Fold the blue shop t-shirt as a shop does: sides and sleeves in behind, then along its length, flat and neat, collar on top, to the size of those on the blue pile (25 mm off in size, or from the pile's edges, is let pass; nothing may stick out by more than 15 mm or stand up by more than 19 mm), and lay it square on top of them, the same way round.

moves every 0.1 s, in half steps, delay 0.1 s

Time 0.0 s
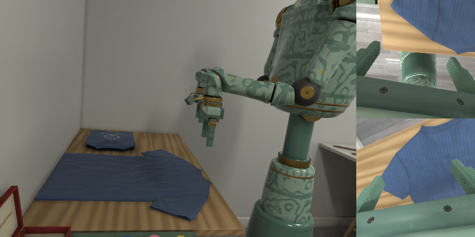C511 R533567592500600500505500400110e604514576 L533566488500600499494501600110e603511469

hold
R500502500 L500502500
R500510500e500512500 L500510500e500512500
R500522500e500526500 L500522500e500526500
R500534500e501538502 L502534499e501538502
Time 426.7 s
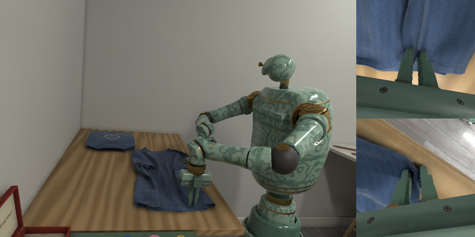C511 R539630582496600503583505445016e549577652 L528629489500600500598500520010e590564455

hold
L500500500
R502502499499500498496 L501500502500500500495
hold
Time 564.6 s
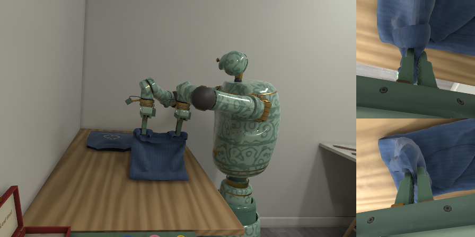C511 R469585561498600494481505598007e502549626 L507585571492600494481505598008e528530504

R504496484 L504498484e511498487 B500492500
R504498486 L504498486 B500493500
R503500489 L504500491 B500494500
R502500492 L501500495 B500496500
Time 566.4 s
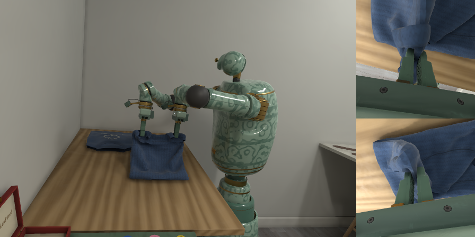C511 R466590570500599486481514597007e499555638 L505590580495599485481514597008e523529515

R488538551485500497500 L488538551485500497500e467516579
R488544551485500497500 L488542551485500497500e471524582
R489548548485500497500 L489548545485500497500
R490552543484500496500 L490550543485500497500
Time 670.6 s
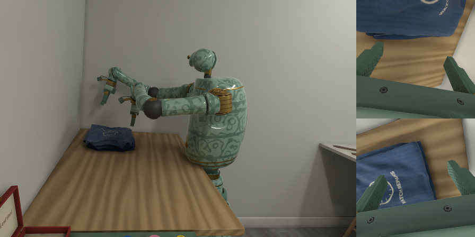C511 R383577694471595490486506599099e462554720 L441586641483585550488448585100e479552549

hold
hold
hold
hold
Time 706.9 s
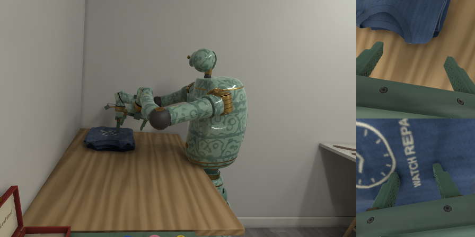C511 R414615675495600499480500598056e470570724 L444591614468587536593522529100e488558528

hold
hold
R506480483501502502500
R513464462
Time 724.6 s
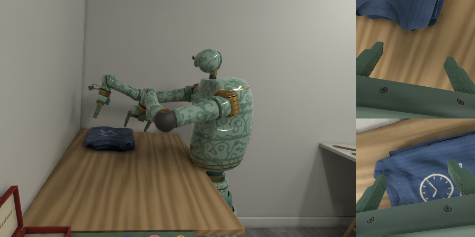C511 R389587641471596494481500598100e463558682 L452591606468588536593522529100e496558520

B474542501
B472545501
B471547500
B471548500
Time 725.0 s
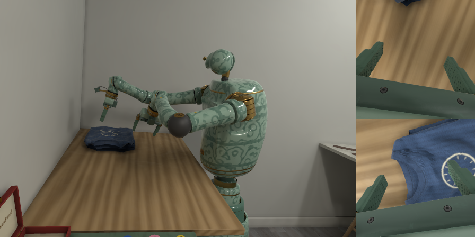C511 R401587628471595494481500598100e477558666 L465591592468587536593522529100e510558504

B471547500
B472546500
B473543500
B475540501
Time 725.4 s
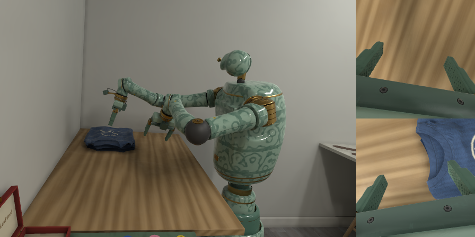C511 R420587608471595494481500598100e493558649 L483591572468587536593522529100e527558486

B478535501
B481530500
B485525500
B489518500
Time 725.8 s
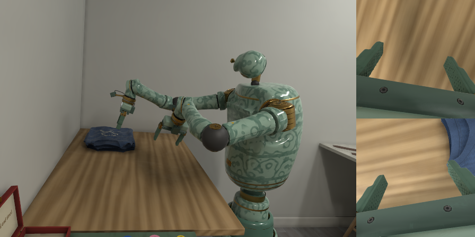C511 R432587594471595494481500598100e506558635 L496591558468587536593522530100e539558473

B493511500
hold
hold
hold
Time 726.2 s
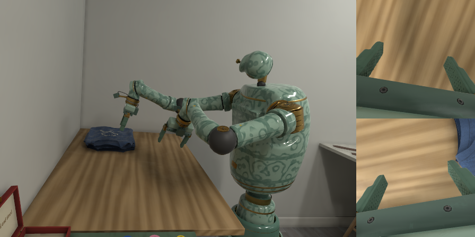C511 R437587590471595494481500598100e510558631 L500591554468587536593522530100e544558468

hold
hold
hold
hold
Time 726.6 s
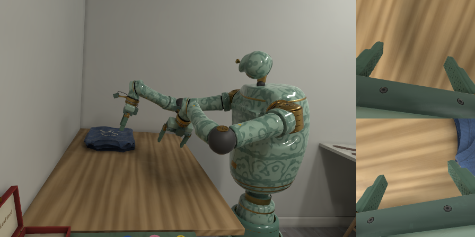C511 R436587590471595494481500598100e510558631 L500591554468587536593522530100e544558469

hold
hold
hold
hold
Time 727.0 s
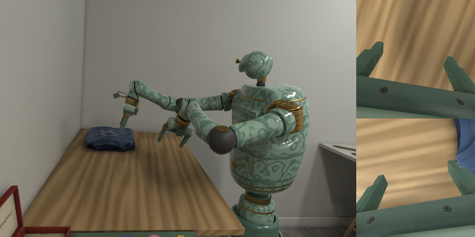C511 R436587590471595494481500598100e510558631 L500591554468587536593522530100e544558469

hold
hold
hold
hold
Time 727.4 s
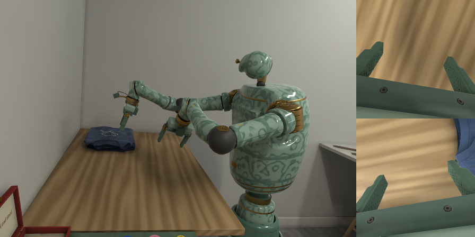C511 R436587590471595494481500598100e510558631 L500591554468587536593522530100e544558468

done
